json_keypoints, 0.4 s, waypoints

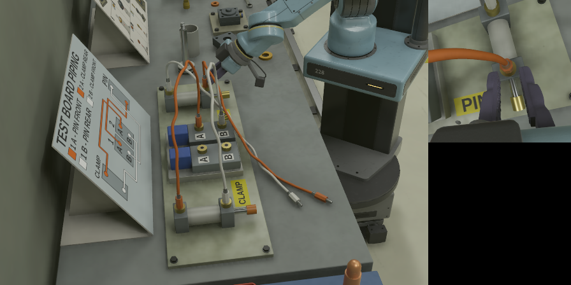R 625 -166 95, 39 -60 -70, -84 -55 1, 22. Base. Camera 1678 540 909, -64 -44 -63, -53 85 -5
{"arm": {"points": [578.5, -93.9, 178.7, 642.2, -154.7, 94.4, 607.4, -177.3, 94.7]}, "base": [0.0, 0.0, 0.000]}

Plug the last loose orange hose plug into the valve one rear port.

{"arm": {"points": [578.1, -36.5, 226.4, 618.7, -76.7, 118.9, 580.8, -93.8, 119.0]}}
